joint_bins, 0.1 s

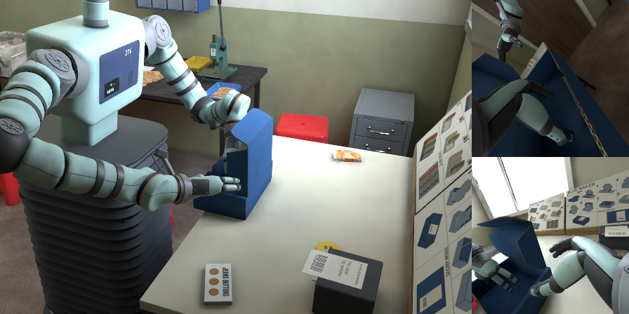R joints 60 82 -83 118 71 14 61, 456 -153 906, -6 88 -48, 99 13 11, 70, tips 13 -1 104, 17 83 105, 4 80 105. L joints 31 20 -29 113 73 -96 -1, 428 26 817, 16 0 -99, -19 98 -3, 76, tips 16 6 103, 20 -75 107, 4 -90 105. Torso joints 220. Base. Camera 802 -1000 1462, -30 83 -47, 94 35 2

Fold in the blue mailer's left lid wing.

134 131 123 132 117 124 129 255 128 128 128 128 130 128 128 128 128 132 134 134 136 142 119 143 254 128 129 128 128 124 127 128 128 128 128 128 128 128
